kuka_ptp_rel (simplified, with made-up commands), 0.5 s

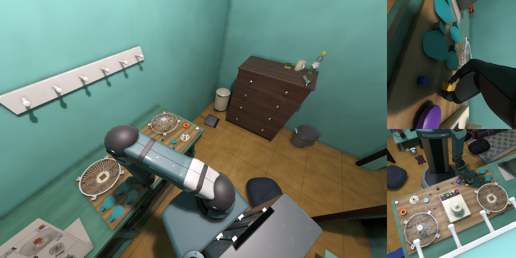R joints -37 59 123 -50 -48, 459 286 809, 54 -15 -83, 28 96 0, 11, tips 15 28 124, 15 64 125, 7 44 72. Torso joints 718. Base. Camera 5 132 1666, 54 -35 -77, -54 -84 0

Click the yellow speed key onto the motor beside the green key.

PTP_REL {A1 2.44, A2 -3.14, A3 -3.99, A4 16.50, A5 30.12}
GRIP(8.9)
